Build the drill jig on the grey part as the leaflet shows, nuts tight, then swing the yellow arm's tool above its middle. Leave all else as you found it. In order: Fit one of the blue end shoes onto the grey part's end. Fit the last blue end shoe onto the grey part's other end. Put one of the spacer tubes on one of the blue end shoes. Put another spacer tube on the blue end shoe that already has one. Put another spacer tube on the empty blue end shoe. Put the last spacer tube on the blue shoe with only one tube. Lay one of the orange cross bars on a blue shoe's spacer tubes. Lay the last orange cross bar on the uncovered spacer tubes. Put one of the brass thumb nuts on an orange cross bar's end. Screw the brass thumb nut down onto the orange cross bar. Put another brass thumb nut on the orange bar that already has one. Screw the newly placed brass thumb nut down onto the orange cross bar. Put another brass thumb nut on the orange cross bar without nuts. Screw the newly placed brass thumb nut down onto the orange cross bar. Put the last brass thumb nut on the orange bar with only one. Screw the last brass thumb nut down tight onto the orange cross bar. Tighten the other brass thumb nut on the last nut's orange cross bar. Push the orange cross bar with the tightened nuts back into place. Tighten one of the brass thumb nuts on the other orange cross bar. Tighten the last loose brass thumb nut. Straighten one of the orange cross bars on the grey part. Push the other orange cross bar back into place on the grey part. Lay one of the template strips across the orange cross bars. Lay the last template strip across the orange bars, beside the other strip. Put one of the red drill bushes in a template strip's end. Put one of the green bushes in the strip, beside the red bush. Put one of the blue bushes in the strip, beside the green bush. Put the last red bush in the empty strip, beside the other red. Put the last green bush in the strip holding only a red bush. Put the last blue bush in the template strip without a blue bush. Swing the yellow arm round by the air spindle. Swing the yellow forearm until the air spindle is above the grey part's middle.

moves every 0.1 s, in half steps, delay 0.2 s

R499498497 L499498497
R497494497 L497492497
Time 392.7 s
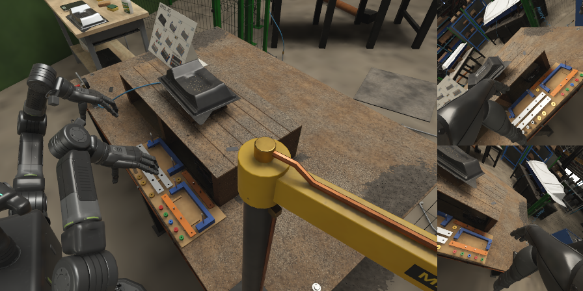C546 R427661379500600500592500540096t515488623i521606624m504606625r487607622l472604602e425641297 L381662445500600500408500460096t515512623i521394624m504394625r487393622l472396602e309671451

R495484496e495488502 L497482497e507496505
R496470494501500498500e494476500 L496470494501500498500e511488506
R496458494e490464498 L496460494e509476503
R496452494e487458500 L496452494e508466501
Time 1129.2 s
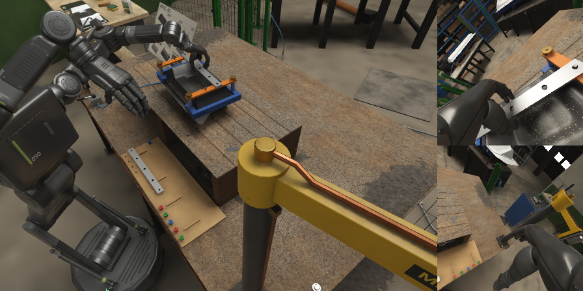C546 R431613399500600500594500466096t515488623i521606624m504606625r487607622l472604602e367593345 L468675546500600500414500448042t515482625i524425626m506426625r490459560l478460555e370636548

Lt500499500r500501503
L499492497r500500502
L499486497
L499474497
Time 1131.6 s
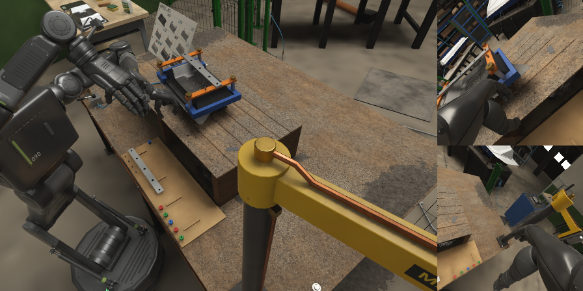C546 R432613399499600500594500466096t515488623i521606624m504606625r487607622l472604602e367593346 L435696479500600500410500456041t515481625i524425626m506425625r490460566l479461560e386659540

L476590440501510498500
L464596448
L457592461500504500500
L444592473500498500500
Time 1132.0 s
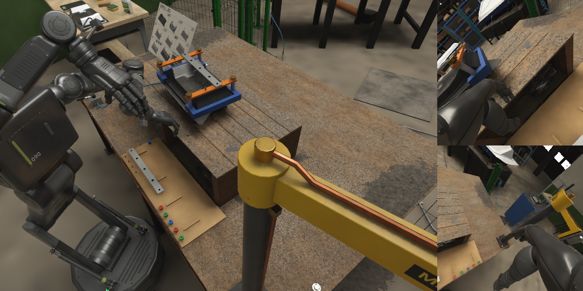C546 R431613399499600500594500466096t515488623i521606624m504606625r487607622l472604602e367593346 L431715465500600500407500463041t515481625i524425626m506425625r490460566l479461560e391675532

L433588486500492500500
L422584498500488500500
L419576510500486500500
L416572518500482500500
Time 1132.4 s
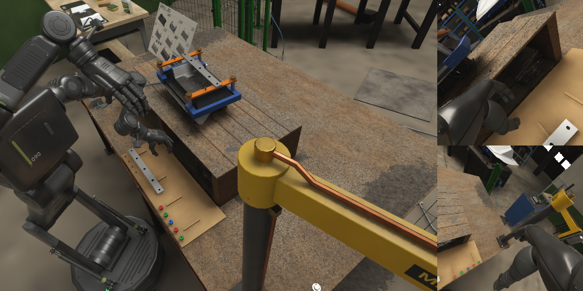C546 R431613399499600500594500466096t515488623i521606624m504606625r487607622l472604602e367593346 L420734461500600500408500461041t515481625i524425626m506425625r490460566l479461560e386687529

L414572524500480500500e457524505
L415572528500478500500e457520507
L423570529500480500500
L440564523502484501500
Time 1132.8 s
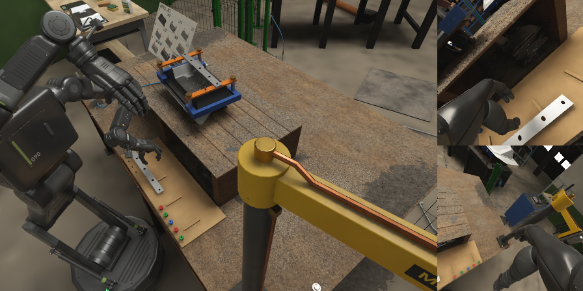C546 R431613399499600500594500466096t515488623i521606624m504606625r487607622l472604602e367593346 L403749465500600500414500450041t515481625i524425626m506425625r490460566l479461560e377692530

L463548514502490501500
L483528506
hold
hold
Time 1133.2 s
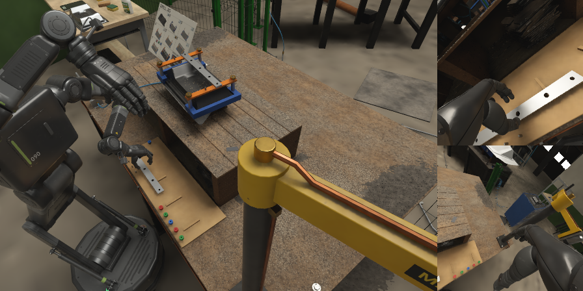C546 R431613399500600500594500466096t515488623i521606624m504606625r487607622l472604602e367593346 L392761470500600500419500441041t515481625i524425626m506425625r490460566l479461560e371695531

hold
L498510499t500499500i500502500m500501500
L497520501
L497528501m500501500
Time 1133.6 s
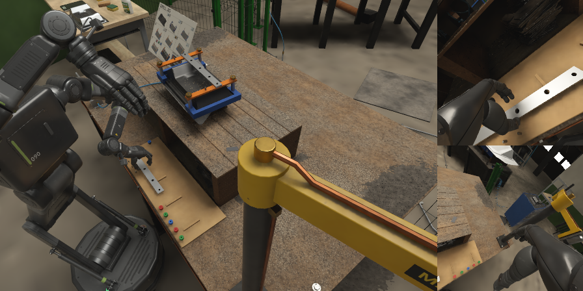C546 R431613399500600500594500466096t515488623i521606624m504606625r487607622l472604602e367593346 L392762470500600500419500441041t515481625i524425626m506425625r490460566l479461560e371696531

L498526499
L499516497
L501504498
L501498498498500499500
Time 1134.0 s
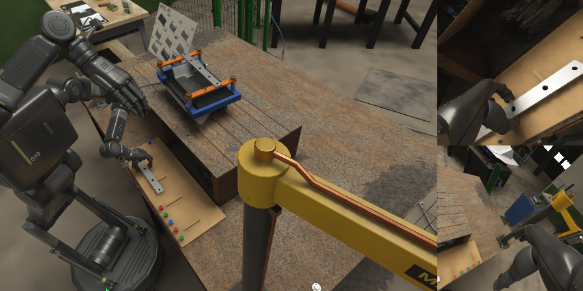C546 R431613399500600500594500466096t515488623i521606624m504606625r487607622l472604602e367593346 L391768470500600501419500441039t515480625i524427626m506426625r490460566l479461560e370697530

hold
hold
Lt500495500i500506500m500505500
hold
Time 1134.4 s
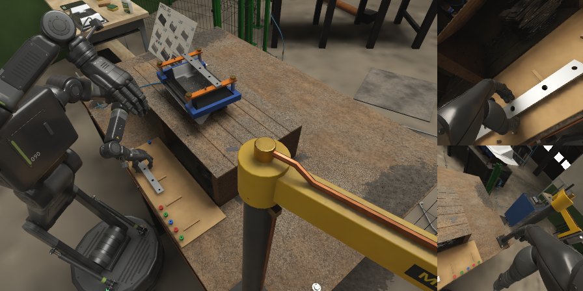C546 R431613399500600500594500466096t515488623i521606624m504606625r487607622l472604602e367593346 L392768470500600500419500441039t515480625i524427626m506426625r490460566l479461560e370697530

Lt500495500i500506500m500505500
Lt500498500i500506500m500505500
Lt500500499i500501500m500505500
Lt501494499i499504499m500502499
Lt501484497i499507498m500504498r500500497l500499498
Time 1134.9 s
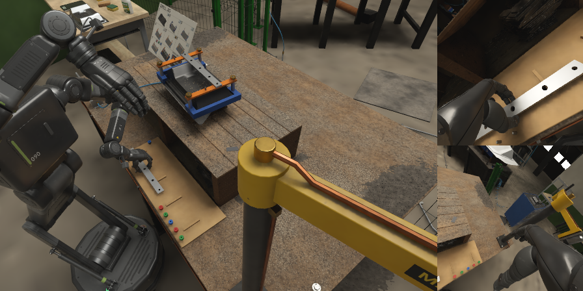C546 R431613399500600500594500466096t515488623i521606624m504606625r487607622l472604602e367593346 L392767470500600500419500441030t515478625i524433626m506433626r490460566l479461560e370697530

Lt502475493i499511496m499508496l501500497
Lt502475492i498512496m499509496r500500497l501500497
Li498513496m499511496r500500497l501500497
Lt502476493i498514496r500500497
Lm500511496r500500497l500500498
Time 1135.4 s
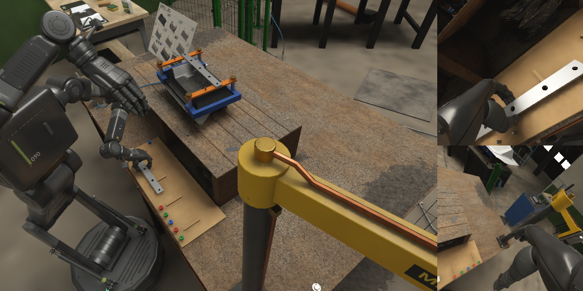C546 R431613399500600500594500466096t515488623i521606624m504606625r487607622l472604602e367593346 L392768470500600500419500441027t515474624i524433625m506433625r490460563l479461556e370697530

Lr500500497l500500498
hold
L501490498r500499498l500499498
L501484498
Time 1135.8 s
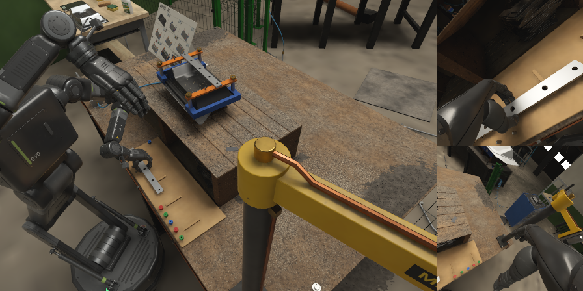C546 R431613399500600500594500466096t515488623i521606624m504606625r487607622l472604602e367593346 L392768470500600500419500441027t515475624i524433625m506433625r490460559l479461554e370697530

L501476498
L501470498r499499499l500499499
L508454495500502500500e518484504
L519440488500504500500
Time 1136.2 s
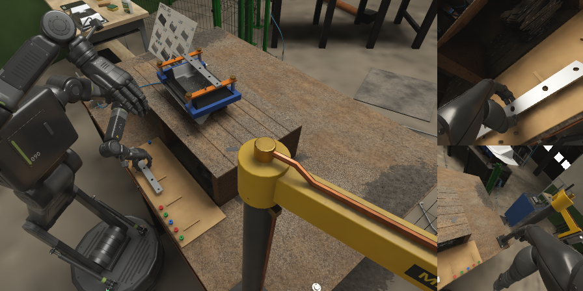C546 R431613399500600500594500466096t515488623i521606624m504606625r487607622l472604602e367593346 L392765470500600500419500441027t514475624i524434625m506433625r490459558l479460552e370696531

L546432479502510501500r500499499l500499499
L573430472502514501500
L590428472500516500500
L591428479500514500500
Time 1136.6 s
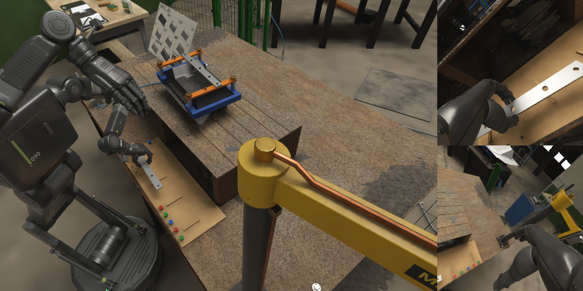C546 R431613399500600500594500466096t515488623i521606624m504606625r487607622l472604602e367593345 L398753467500600500417500445027t514475624i524434625m506433625r490458556l478458551e377693530

L586422492500512500500
L578412503e539448510
L563404515e534438519
L554398527
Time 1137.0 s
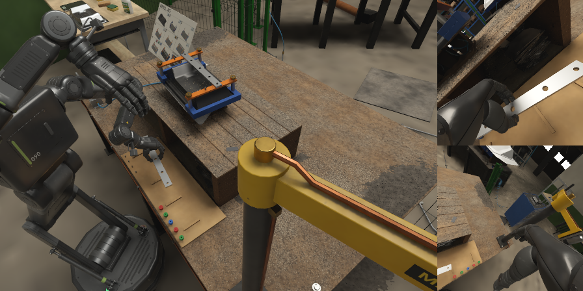C546 R431613399499600500594500466096t515488623i521606624m504606625r487607622l472604602e367593346 L416738464499600500412500453027t514475624i524434625m506433625r490458556l478458551e385685530

L543396533
L537394537501498498500
L531392543501496498500
L527394547500494500500t504476492r500499500
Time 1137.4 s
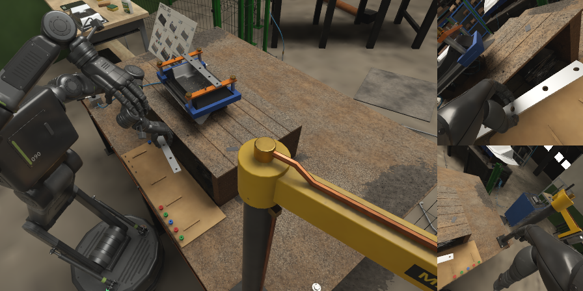C546 R431613399499600500594500466096t515488623i521606624m504606625r487607622l472604602e367593346 L427718470499600500412500453027t514475624i524434625m506433625r490458556l478458551e388672535

L522394549500494500500
L519396552500494500500
L515396557
L511398562500498500500
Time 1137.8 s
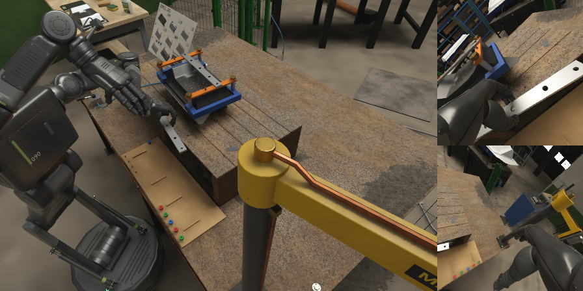C546 R431613399499600500594500466096t515488623i521606624m504606625r487607622l472604602e367593345 L433697480500600500414500450027t515475624i524434626m506433625r490457556l478458551e385657542

L505402566
L505406572
L505414579e406408518
L509422584501502498500e408428511
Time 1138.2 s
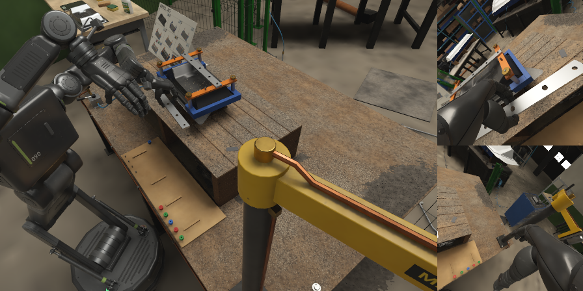C546 R431613399499600500594500466096t515488623i521606624m504606625r487607622l472604602e367593345 L435678493499600500414499449027t515475624i524433626m506433625r490457556l478458551e371637548

L518436594
L529452599500502500500
L543470602
L555482598
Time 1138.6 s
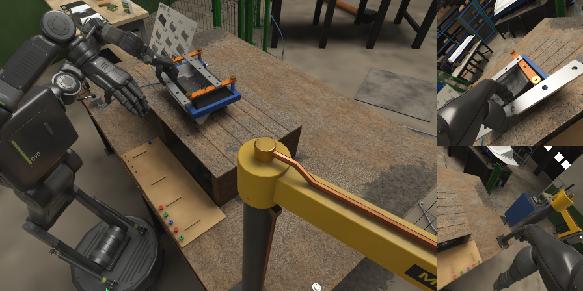C546 R431612399500600500594500466096t515488623i521606624m504606625r487607622l472604602e367593345 L438664511500600500414500449027t515475624i524433626m506433625r490457556l478458551e355625549

L563500594501498498500
L565518584
L549532559503496499500
L530538533
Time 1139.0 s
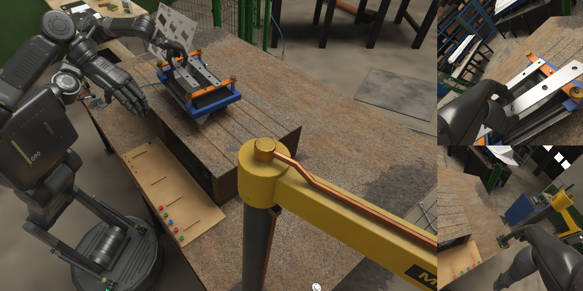C546 R431613399500600500594500466096t515488623i521606624m504606625r487607622l472604602e367593345 L450662532500600499414499449027t515475624i524433626m506433625r490457556l478458551e357626549

L511524511
L502508501
hold
Lt502476493
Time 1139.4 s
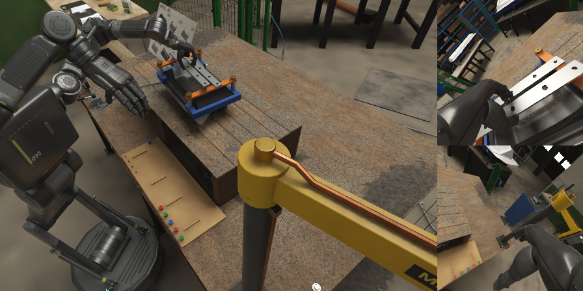C546 R431613399499600500594500466096t515488623i521606624m504606625r487607622l472604602e367593345 L455668539500600500415500448027t515475624i524433626m506433625r490457556l478458551e359628549

hold
hold
hold
L500500496
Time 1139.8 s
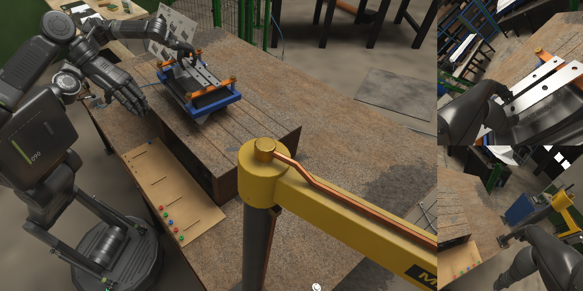C546 R431613399500600500594500466096t515488623i521606624m504606625r487607622l472604602e367593345 L455668538500600500415500448027t515475624i524434626m506433625r490457556l478458551e359628549

L498504495
L498508495
L500508496
L499508497
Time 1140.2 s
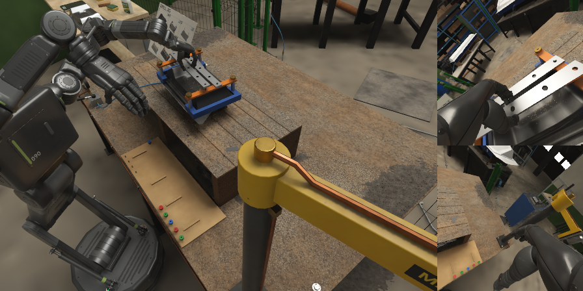C546 R431613399500600500594500466096t515488623i521606624m504606625r487607622l472604602e367593345 L455670538500600500415500448027t515475624i524434626m506433625r490457556l478458551e359628549

L499508497
L499508497
L499508497498500499500
L499508497
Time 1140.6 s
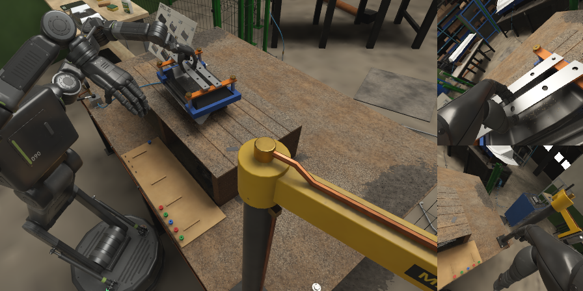C546 R431613399500600500594500466096t515488623i521606624m504606625r487607622l472604602e367593345 L455672538500600500415500448027t515475624i524434626m506433625r490457556l478458551e359628549

L499508497
L499508497
hold
hold
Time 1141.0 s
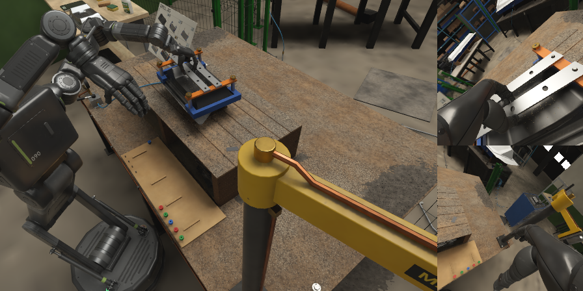C546 R431613399500600500594500466096t515488623i521606624m504606625r487607622l472604602e367593345 L455675538500600499415500448027t515475624i524434626m506433625r490457556l478458551e358628549

L499500497t502482495i499510497m499508497
Lt500494499i500503499m500503499
Lt500501500i500499500m500499500
Lt500501500i500499500m500499500
Lt500502500i500498500m500498500
Lt500502500i500498500m500498500
Lt500505500i500494500m500495500r500501501l500501501
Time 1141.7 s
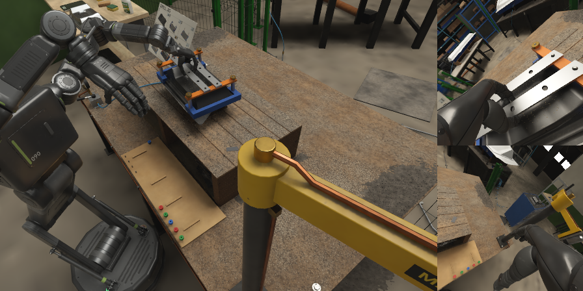C546 R431613399500600500594500466096t515488623i521606624m504606625r487607622l472604602e367593345 L455675538500600499415500448031t515477624i524432626m506431625r490457556l478458551e358628549

Lm500495500r500500503
Lr500501504l501502505
Lt501500500m500498500r500501503l501501504
Lr500503504l501501506
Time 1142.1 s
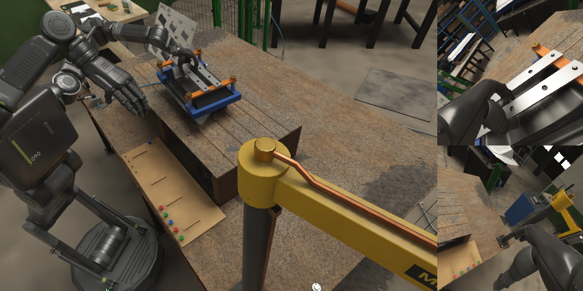C546 R431613399500600500594500466096t515488623i521606624m504606625r487607622l472604602e367593345 L455675538500600499415500448040t514482624i524426626m506427625r490457558l478459552e358628549

Lr500502504
Lr500502503l500501503
L499494497r500500502
L499486497r500500502l500500501
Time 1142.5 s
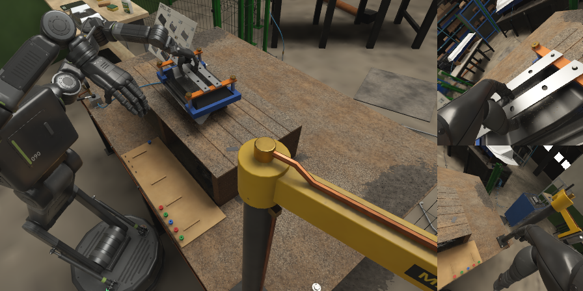C546 R431613399500600500594500466096t515488623i521606624m504606625r487607622l472604602e367593345 L455675538500600499414500448041t515481624i524425626m506425625r490460563l479461558e358628549

L499472497
L498462495r500499501
L490458481500504500500
L479462460500506500500
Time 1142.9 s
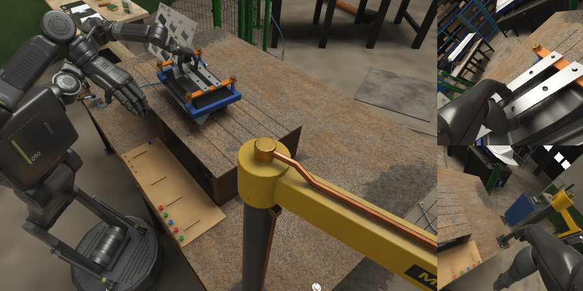C546 R431613399500600500594500466096t515488623i521606624m504606625r487607622l472604602e367593345 L455672538500600499415500448041t515481624i524425626m506425625r490460566l478461559e358628549

L465476434502510501500
L452492412502512501500
L448506399500514500500
L449514398498514499500
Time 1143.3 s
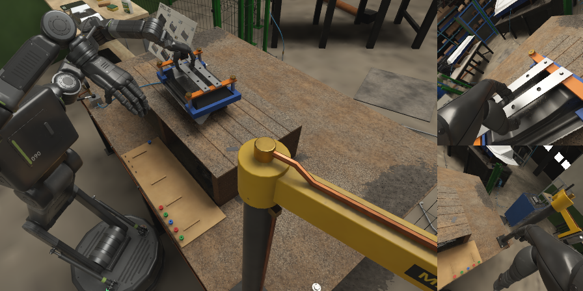C546 R431613399499600500594500466096t515488623i521606624m504606625r487607622l472604602e367593345 L450666529500600500412500453041t515481624i524425626m506425625r490460566l479461560e356626549

L452522399499512502500
L457528398499510502500
L464534397499510502500
L472540398499508502500
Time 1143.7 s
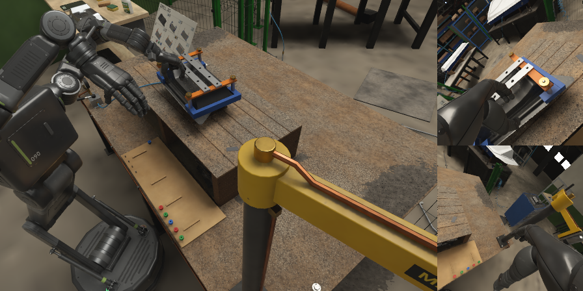C546 R431612399500600500594500466096t515488623i521606624m504606625r487607622l472604602e367593345 L440670508500600500408500461041t515481624i524425626m506425625r490460566l479461560e357626549

L484550400499506502500
L494562406
L500572415500502500500
L502580422
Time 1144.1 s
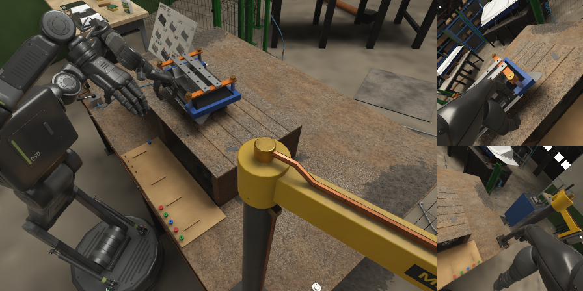C546 R431613399500600500594500466096t515488623i521606624m504606625r487607622l472604602e367593345 L435679489500600500406500465041t515481624i524425626m506425625r490460566l479461560e374641547

L499584427500502500500e567594452
L495586428500504500500e552586453
L492584429e542582451
L492586431500504500500
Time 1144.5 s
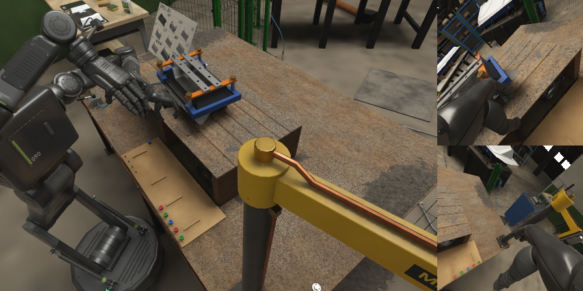C546 R432613399499600500594500466096t515488623i521606624m504606625r487607622l472604602e367593345 L435696473500600500406500466041t515481624i524425626m506425625r490460566l479461560e390663538

L492586431500506500500
L488586429500506500500
L486586429500506500500
L484586428
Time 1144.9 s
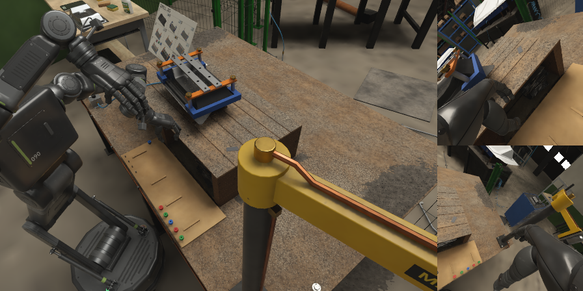C546 R431613399499600500594500466096t515488623i521606624m504606625r487607622l472604602e367593345 L434714459500600500405500469041t515481624i524425626m506425625r490460566l479461560e395679526

L483582425501504498500
L481578425501504498500
L480574422500506500500e505554436
L475572418e502550432
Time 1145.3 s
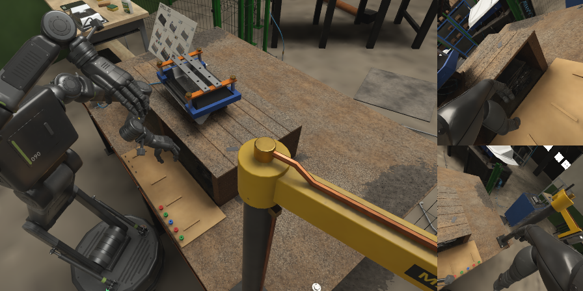C546 R431613399499600500594500466096t515488623i521606624m504606625r487607622l472604602e367593346 L431731444500600500404500473041t515481624i524425626m506425625r490460566l479461560e397694513

L472564415e498550425
L468562413e493550421
L466564415e490548419
L465562421e485542426
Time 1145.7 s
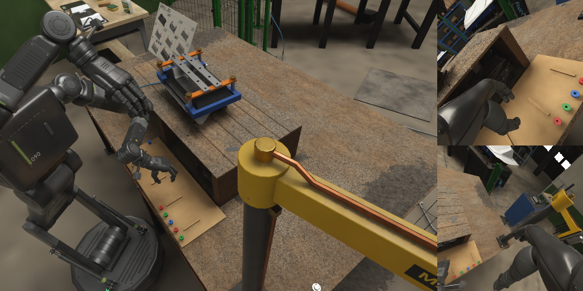C546 R431613399499600500594500466096t515488623i521606624m504606625r487607622l472604602e367593346 L426746428499600500403499475041t515481624i524425626m506425625r490460566l479461560e396704497

L474558443e484530447
L486550469
L493530489
hold
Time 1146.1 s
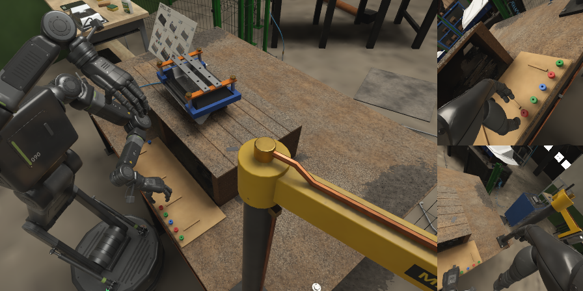C546 R431613399499600500594500466096t515488623i521606624m504606625r487607622l472604602e367593346 L421759414499600501403499475041t515481624i524425626m506425625r490460566l479461560e393711486

hold
hold
L498498499
hold
hold
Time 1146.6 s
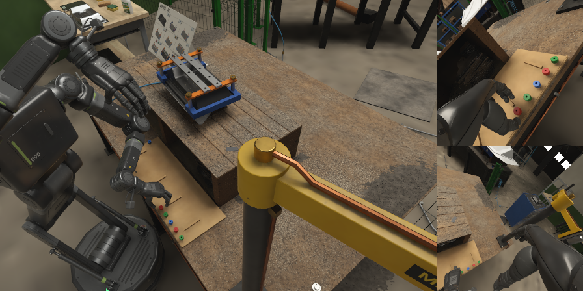C546 R431613399499600500594500466096t515488623i521606624m504606625r487607622l472604602e367593346 L421761413499600500403499475041t515481624i524425626m506425625r490460566l479461560e393711486

L496498500
hold
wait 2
L499506502501500498500t500495500i499505500m500505500
L499514502
